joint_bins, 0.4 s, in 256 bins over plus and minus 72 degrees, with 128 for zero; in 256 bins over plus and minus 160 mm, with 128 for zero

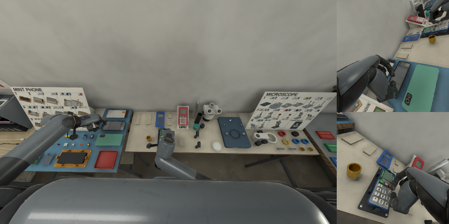R joints -3 13 -62 96 -32 -74 79, 381 16 47, 0 1 -100, 99 -16 0, 0, tips 17 35 108, 25 54 109, 6 44 67, -13 42 60. L joints -24 65 0 112 79 -44 -32, 424 418 140, 1 -1 -100, -82 57 -1, 2, tips 18 -33 108, 25 -60 109, 6 -44 75, -13 -40 67. Torso joints 775. Base. Camera 121 2 758, 56 1 -83, 2 -100 0

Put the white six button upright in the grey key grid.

127 128 128 125 127 131 130 0 128 128 128 128 128 128 128 128 128 128 128 128 128 128 128 128 128 128 128 7 128 128 128 128 128 128 128 128 128 128 128 128 128 128 128 128
